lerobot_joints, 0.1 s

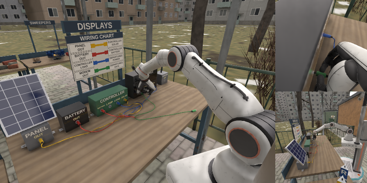R joints -5 63 56 -42 46 90, 906 30 32, 26 32 -91, 37 -90 -21, 0, tips 24 50 154, 26 80 156, 9 64 89, -14 61 79, -32 59 72. Torso joints 537. Base. Camera -116 380 594, 85 -27 -44, -30 -95 -1
{"j1.pos": -5.0, "j2.pos": 62.6, "j3.pos": 56.2, "j4.pos": -42.5, "j5.pos": 46.2, "j6.pos": 89.8, "grip.pos": 0, "thumb_x.pos": 24.0, "thumb_y.pos": 50.4, "thumb_z.pos": 154.3, "index_x.pos": 26.0, "index_y.pos": 79.7, "index_z.pos": 156.1, "middle_x.pos": 9.2, "middle_y.pos": 63.9, "middle_z.pos": 89.1, "ring_x.pos": -14.3, "ring_y.pos": 60.9, "ring_z.pos": 79.4, "little_x.pos": -31.6, "little_y.pos": 59.2, "little_z.pos": 71.9, "t1.pos": 536.5, "forward.pos": 0.0, "left.pos": 0.0, "turn_left.pos": 0.0}

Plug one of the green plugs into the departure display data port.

{"j1.pos": -5.1, "j2.pos": 63.0, "j3.pos": 55.3, "j4.pos": -42.4, "j5.pos": 46.8, "j6.pos": 89.5, "grip.pos": 0, "thumb_x.pos": 26.5, "thumb_y.pos": 65.9, "thumb_z.pos": 147.3, "index_x.pos": 28.4, "index_y.pos": 65.7, "index_z.pos": 148.1, "middle_x.pos": 9.2, "middle_y.pos": 63.4, "middle_z.pos": 90.6, "ring_x.pos": -14.3, "ring_y.pos": 60.9, "ring_z.pos": 80.9, "little_x.pos": -30.6, "little_y.pos": 58.7, "little_z.pos": 73.4, "t1.pos": 536.5, "forward.pos": 0.0, "left.pos": 0.0, "turn_left.pos": 0.0}
